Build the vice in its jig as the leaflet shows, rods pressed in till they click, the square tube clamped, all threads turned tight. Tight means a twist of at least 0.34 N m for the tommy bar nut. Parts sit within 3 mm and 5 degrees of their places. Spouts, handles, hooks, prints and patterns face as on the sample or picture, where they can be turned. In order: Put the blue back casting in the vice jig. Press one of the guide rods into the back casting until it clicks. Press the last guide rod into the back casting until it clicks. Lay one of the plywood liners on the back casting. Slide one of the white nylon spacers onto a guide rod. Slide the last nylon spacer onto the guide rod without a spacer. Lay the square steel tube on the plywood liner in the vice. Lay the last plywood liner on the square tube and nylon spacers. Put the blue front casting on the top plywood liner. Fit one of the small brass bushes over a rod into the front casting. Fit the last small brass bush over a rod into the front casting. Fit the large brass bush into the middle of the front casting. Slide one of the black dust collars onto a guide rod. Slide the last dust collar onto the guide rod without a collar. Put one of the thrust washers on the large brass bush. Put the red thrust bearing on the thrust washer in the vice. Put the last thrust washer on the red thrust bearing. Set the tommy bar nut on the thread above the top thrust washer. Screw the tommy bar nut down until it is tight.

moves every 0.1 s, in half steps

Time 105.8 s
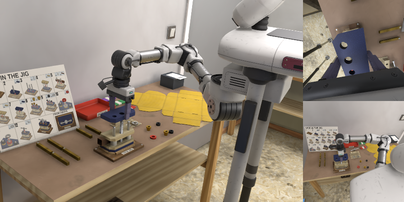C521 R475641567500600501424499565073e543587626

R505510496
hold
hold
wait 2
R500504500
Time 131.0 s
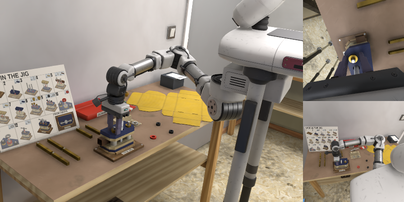C521 R471654557499600500425499566034e534589622

hold
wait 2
R502492499
R502482499
R501476502
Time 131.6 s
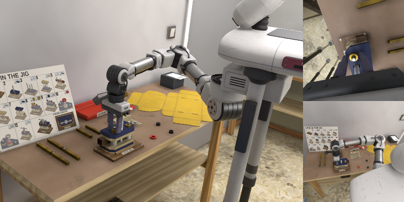C521 R471652557499600500425499566034e534588622

R501480502
R500488500499500498500
hold
hold
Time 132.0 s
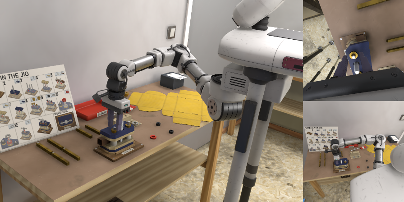C521 R471649557500600500425500566034e534587622

R500502500500500500479
hold
hold
hold
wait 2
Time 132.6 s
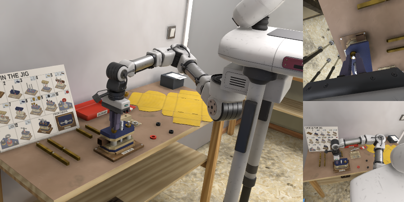C521 R471650557500600500425500566013e534587622

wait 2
R500506500
R500510500
R500514500
R500514500
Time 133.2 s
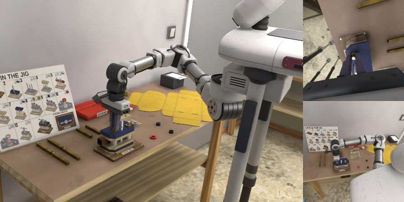C521 R471651557499600500425500566013e534588622

R500520500
R500526500
R498532501
R500534500
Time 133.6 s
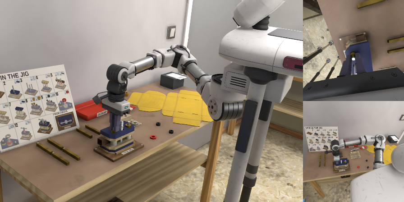C521 R471652557499600500425499566013e534588622

R500534500
R500536500
hold
hold
R500528500
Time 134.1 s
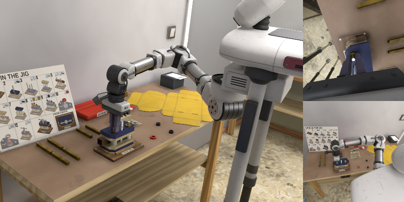C521 R471652557499600500425499566013e534588622

R500520500
R500512500
R500506500
R499504498
R499504498500500500500
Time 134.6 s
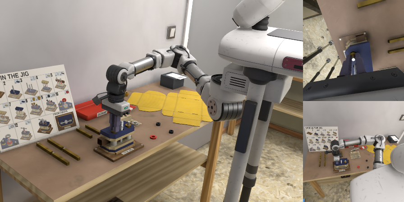C521 R471652557499600500425499566013e534588622

hold
hold
R500490500
R500474500
R498454501
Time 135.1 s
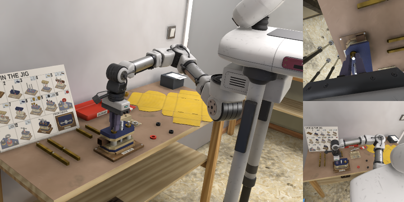C521 R471650557499600500425499566013e534587622

R498442501
R500448500
R500464500
R500484500
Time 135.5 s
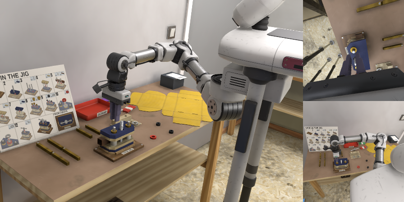C521 R471640557499600500425500566013e535582621

hold
R500500500
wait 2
B500497500
B499491500
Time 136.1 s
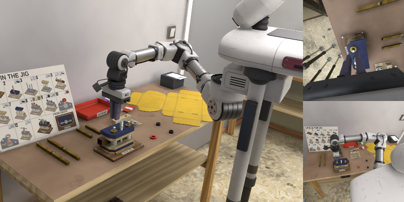C521 R471639558499600500425500566013e536582621

B498483500
B497476500
B497470500
B497466500
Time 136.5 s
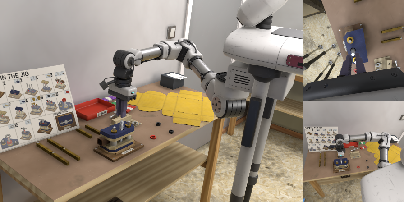C521 R478639566499600500425500566013e541582628

B497462500
B496459500
B496458500
B496458500
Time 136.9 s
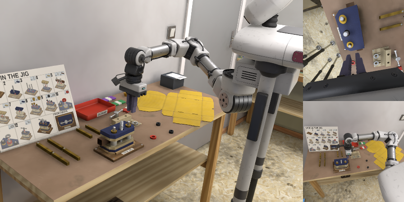C521 R488639580499600500425500566013e551582642

B496459500
B496461500
B496465500
B497470500
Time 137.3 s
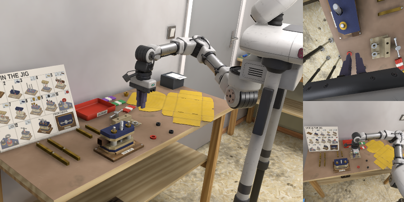C521 R497639593499600500425500566013e560582655

B497475500
B498481500
B499488500
hold
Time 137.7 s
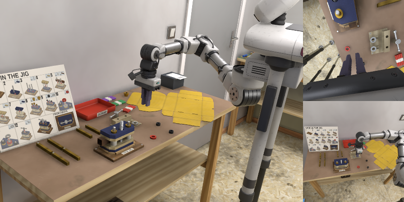C521 R501639599499600500425500566013e565582662

hold
hold
hold
hold
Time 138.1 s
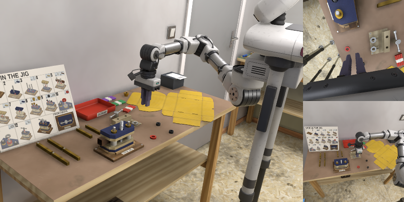C521 R501639598499600500425500566013e565582662

hold
hold
R498492511500496500530
R494486525502490499500
R489490553503482501500
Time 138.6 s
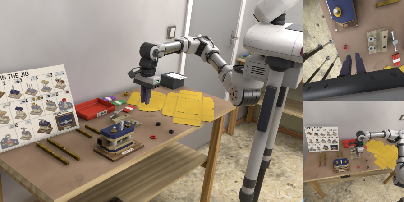C521 R500637602500600501421499562013e566582662

R485502576504474501500
R479514595504468501500
R478520604506464500500
R476522609506462500500
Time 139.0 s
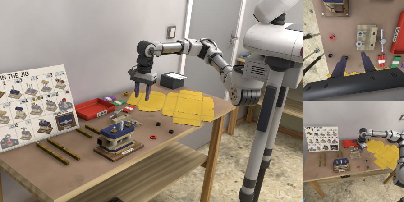C521 R496640622499600504409497542043e572587667

R476522609506462500500
R476522609506462500500
R478522608507462502500
R478522608507462502500
